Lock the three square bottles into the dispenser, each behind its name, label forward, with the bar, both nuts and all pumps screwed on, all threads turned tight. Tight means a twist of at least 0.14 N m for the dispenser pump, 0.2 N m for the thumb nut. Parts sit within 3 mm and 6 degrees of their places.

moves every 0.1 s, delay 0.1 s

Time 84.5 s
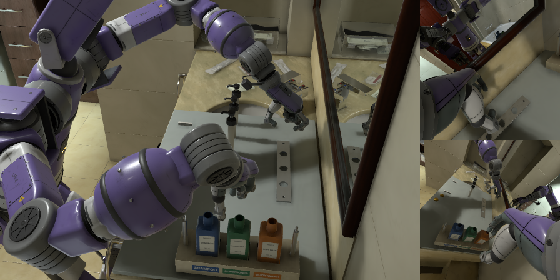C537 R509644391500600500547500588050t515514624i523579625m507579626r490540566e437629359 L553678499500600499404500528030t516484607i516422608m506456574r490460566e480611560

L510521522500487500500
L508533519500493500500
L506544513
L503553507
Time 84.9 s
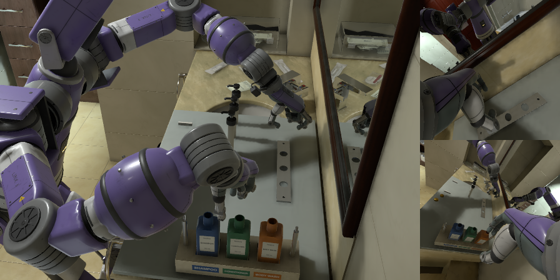C537 R509644391500600500547500588050t515514624i523579625m507579626r490540566e437630359 L557689508499600499401499513030t516484607i516422608m506456574r490460566e482619561

L501555502
L500554500
L500550500
L500538499
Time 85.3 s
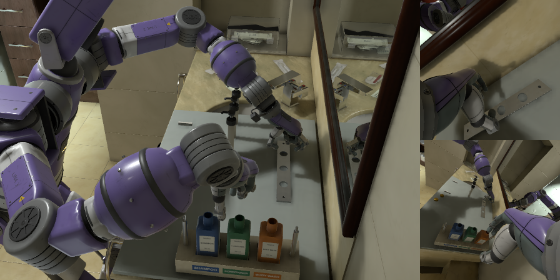C537 R509644391500600500547500588050t515514624i523579625m507579626r490540566e437630359 L558712509499600499401499513030t516484607i516422608m506456574r490460566e485632558

L500524499
L500512500
hold
L500501500
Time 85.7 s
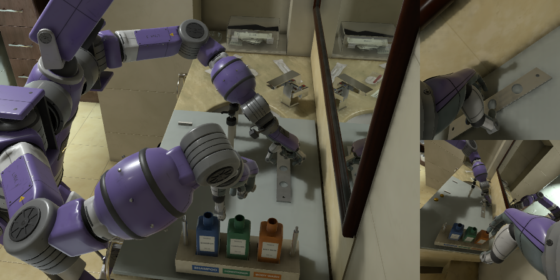C537 R509644391500600500547500588050t515514624i523579625m507579626r490540566e437630359 L558722509499600499401499513030t516484607i516422608m506456574r490460566e485636557

hold
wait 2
L500501500
L500503500501500499500
L500504501
